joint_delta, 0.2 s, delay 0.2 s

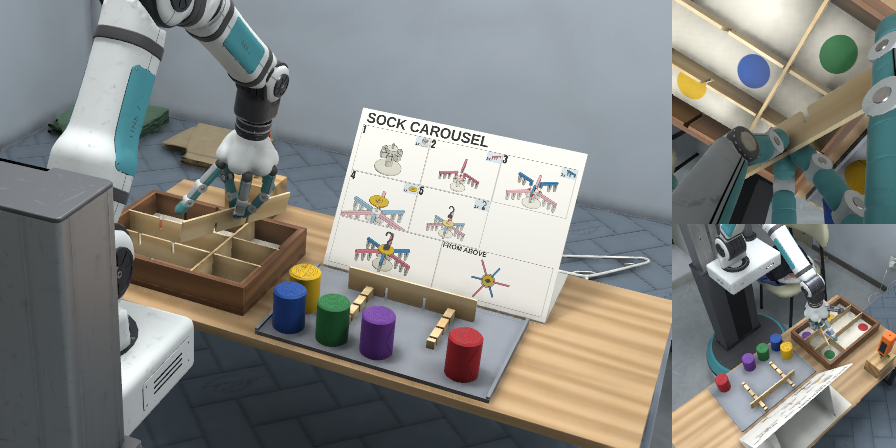R joints 1 24 104 13 51 107, 590 33 472, 3 17 -99, -44 -88 -16, 3, tips 0 -7 147, 98 -32 141, 7 8 148, -6 8 148, -99 -32 140. Torso joints 600. Camera -841 -644 1257, 84 29 -46, 35 -93 6

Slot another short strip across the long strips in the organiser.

R373576391384576519497t500507496i501499499m496495496r507493494l500500500
